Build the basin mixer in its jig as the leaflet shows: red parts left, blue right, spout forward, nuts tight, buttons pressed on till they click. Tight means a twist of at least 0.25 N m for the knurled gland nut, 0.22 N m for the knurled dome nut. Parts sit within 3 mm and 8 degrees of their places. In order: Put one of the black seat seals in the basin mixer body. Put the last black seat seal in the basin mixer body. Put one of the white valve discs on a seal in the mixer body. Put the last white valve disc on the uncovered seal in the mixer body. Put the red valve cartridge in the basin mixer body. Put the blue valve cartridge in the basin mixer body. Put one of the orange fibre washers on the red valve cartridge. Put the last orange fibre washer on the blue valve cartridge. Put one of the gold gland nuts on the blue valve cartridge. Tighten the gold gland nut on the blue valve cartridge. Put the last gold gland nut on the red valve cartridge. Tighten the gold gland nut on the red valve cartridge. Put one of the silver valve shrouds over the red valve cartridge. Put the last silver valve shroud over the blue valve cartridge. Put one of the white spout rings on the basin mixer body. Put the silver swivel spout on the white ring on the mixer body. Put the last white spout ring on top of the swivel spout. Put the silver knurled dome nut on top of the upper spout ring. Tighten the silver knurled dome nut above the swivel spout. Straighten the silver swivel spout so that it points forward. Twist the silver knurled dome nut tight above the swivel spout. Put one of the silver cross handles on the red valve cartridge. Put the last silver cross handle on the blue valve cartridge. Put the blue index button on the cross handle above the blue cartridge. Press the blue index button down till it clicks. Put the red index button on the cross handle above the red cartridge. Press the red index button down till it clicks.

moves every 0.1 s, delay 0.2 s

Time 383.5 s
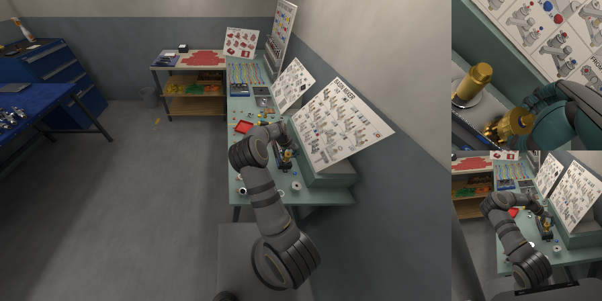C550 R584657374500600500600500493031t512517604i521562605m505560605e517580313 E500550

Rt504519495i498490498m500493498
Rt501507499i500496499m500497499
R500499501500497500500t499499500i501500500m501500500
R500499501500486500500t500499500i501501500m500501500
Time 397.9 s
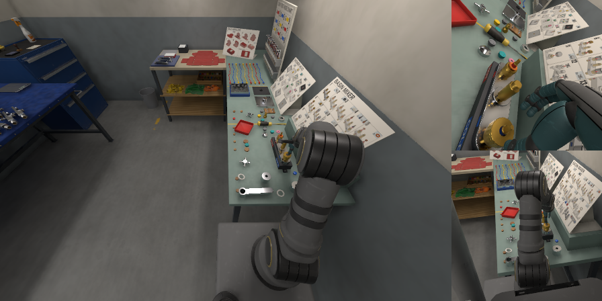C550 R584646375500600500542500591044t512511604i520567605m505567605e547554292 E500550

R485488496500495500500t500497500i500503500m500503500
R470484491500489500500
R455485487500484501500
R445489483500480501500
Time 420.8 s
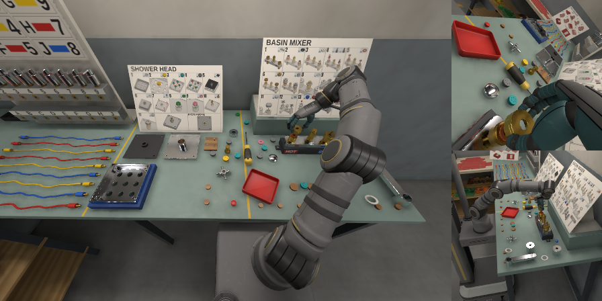C550 R574604365500600500400500493030t513518604i521560605m504562605e569565299 E500550

R500512500
R500510500
R500507501
hold
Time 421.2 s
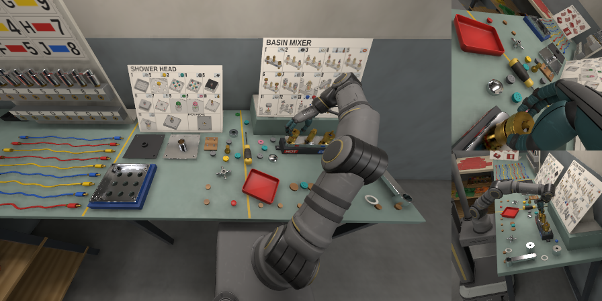C550 R574608365500600500400500493030t513518604i521559605m505563605e569565298 E500550

hold
hold
R500498501
R500490501
R500484501
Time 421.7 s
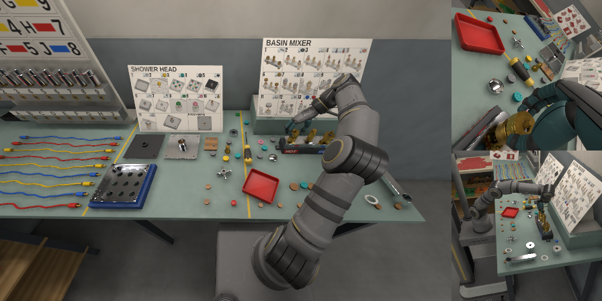C550 R574608365501600500400501493030t513518604i521559605m506562605e569565299 E500550

R500478500
R500476500
R500477500
R500484500
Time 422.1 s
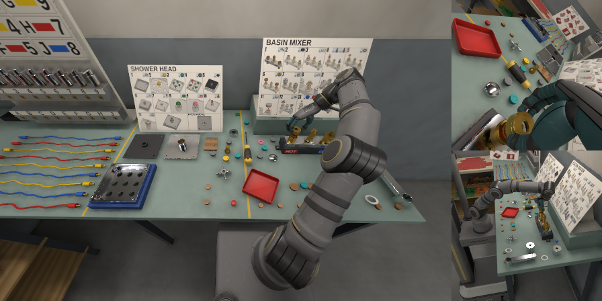C550 R574602365501600500400501493030t513518604i521559605m506563605e569566299 E500550

hold
hold
hold
hold
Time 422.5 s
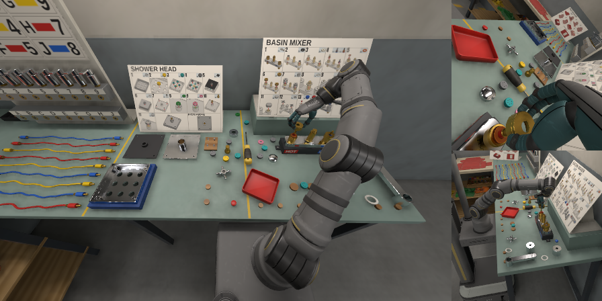C550 R574598365500600500400500493030t513518604i521559605m506563605e569566300 E500550

R500503499503500502500
R500506498505500503500
R501511497
R500513497
R500515499501500501500
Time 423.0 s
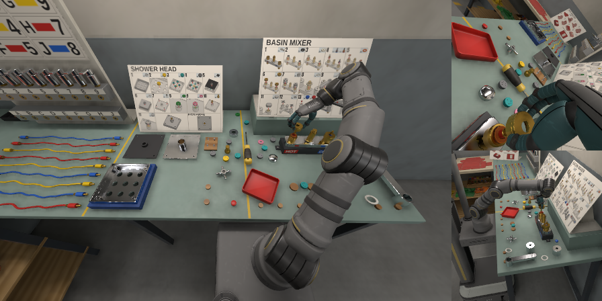C550 R574600364498600504400498493030t513518604i521559605m506563605e569564297 E500550

R500515500
R501515500
R500515500
R500514500
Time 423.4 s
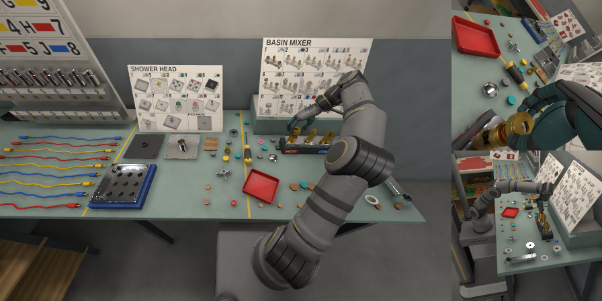C550 R574605364497600504400497493030t513518604i521559605m506563605e569564296 E500550

R500512500
R500508500
hold
hold
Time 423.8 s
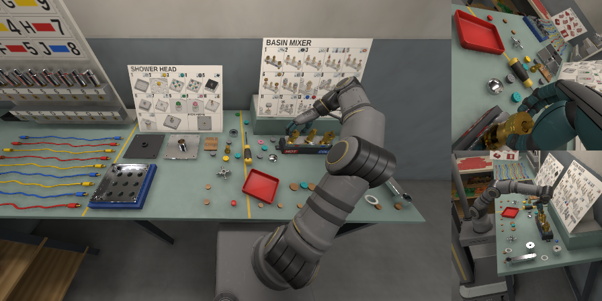C550 R574609364497600504400498493030t513518604i521559605m506562605e569563296 E500550

hold
R499502501500507500500
R499502501500514500500
R499502501500520500500
R499502501500522500500
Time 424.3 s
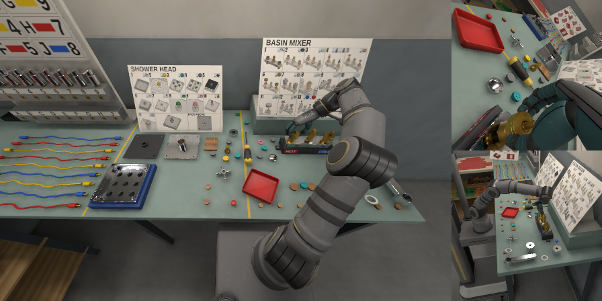C550 R574609364498600505400498499030t513518604i521558605m506562605e569562294 E500550

R498502501500523500500
R498502502500523500500
R499502502500523500500
R499502502500523500500
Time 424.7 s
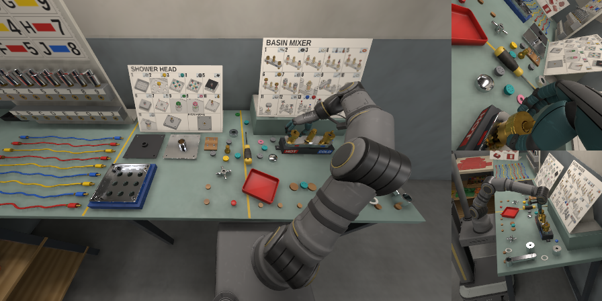C550 R573609364499600505403498524030t513518604i521558605m506562605e566557289 E500550

R499502502500523500500
R499502502500524500500
R499502502500524500500
R499502502500522500500
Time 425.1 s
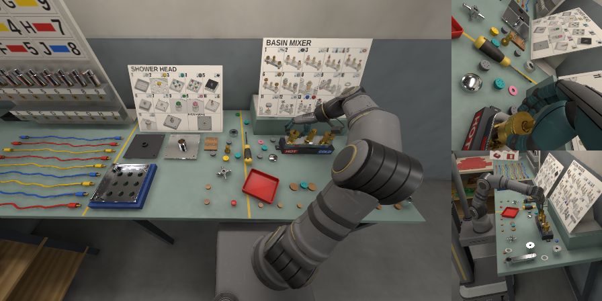C550 R573609364501600506414498551030t513518604i521558605m506562605e561553283 E500550

R500502502500516500500
hold
Rt502521494i498494499m499486495
hold
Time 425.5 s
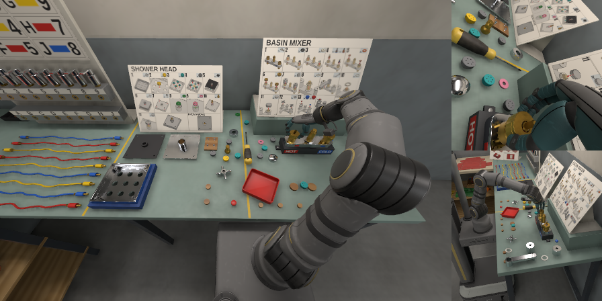C550 R573609365502600506424498565030t513518604i521558605m506562605e557551280 E500550

hold
Rt500511498i500496499m500493498
Rt499500500i501500500m501500500
Rt499499500i500501500m500501500
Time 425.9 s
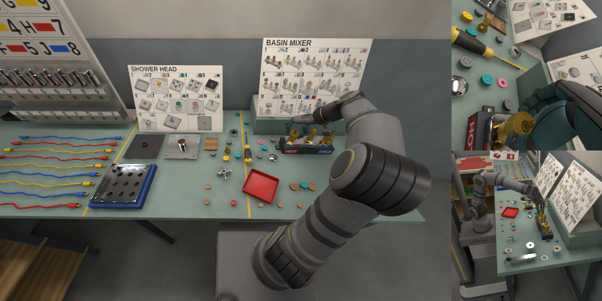C550 R573609365502600506424498565031t514517604i520559605m506562605e557551279 E500550

Rt499499500i500502500m500502500
Rt500499500i500502500m500502500
Rt500498500i500503500m500503500
Rt499495500i500505500m500504500
Ri499505500m500502500
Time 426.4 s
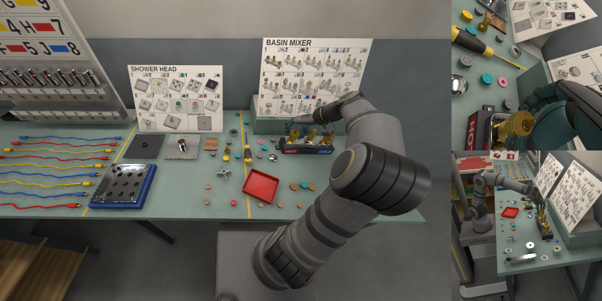C550 R573610365502600505424498566038t513514604i521563605m506566605e557551279 E500550

R500500500t500498500
hold
R501500501
R503500503499498500500
R503500503499494501500
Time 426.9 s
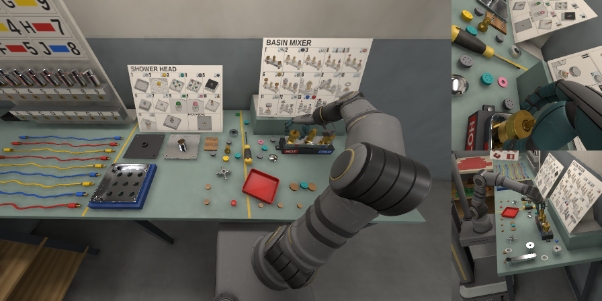C550 R573610365502600506424498566043t513511604i520567605m506567605e557551279 E500550

R503500503499488501500
R501500502499482501500
R501500501499479500500
R500500501498478500500
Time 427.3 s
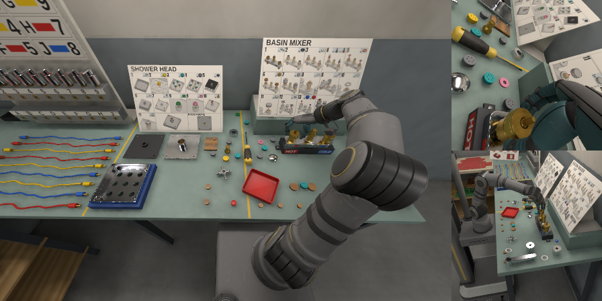C550 R574610365501600505418498557043t513511604i520567605m506567605e561553283 E500550

R500499500498478500500
R500499501498477500500
R500500500498477500500
R500500501499477500500
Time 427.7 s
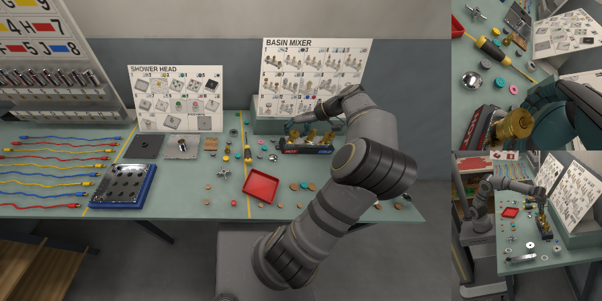C550 R574610365500600503406499534043t513511604i520567605m506567605e565557288 E500550

R500500500499478500500
R500500501499478500500
R500500500498478499500
R500500501498482499500
